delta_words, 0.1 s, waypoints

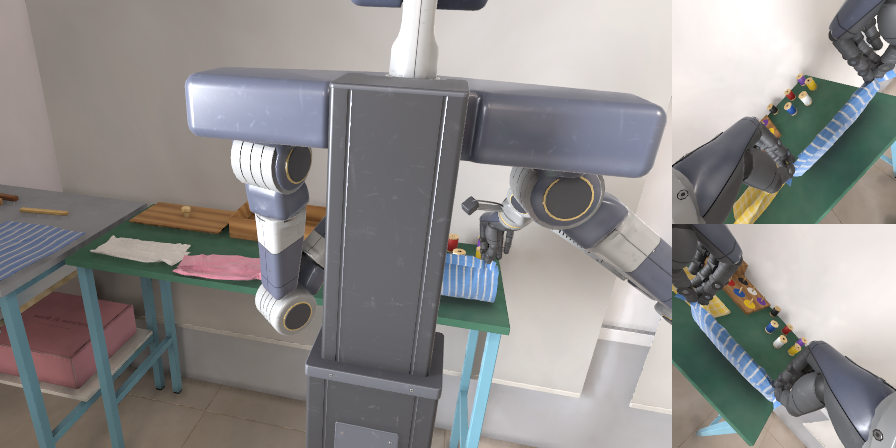R 350 482 961, 3 99 10, -4 -10 99, 0, tips 14 37 123, 20 46 124, 4 45 125, -13 47 122, -28 49 109. L 166 483 1006, 2 99 10, -47 10 -88, 0, tips 15 -35 123, 22 -46 124, 5 -45 124, -13 -47 122, -27 -48 110. Base. Camera 631, 1 40 92, 100 -4 0

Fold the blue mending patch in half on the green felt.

R up 26 near 1 tipaway 2 tipright 1t503514495i499491496m501498498r500500500l500500500 L up 27 near 2 tipaway 0t501485495i498508497m500502499r500499500l500500500 B500500500
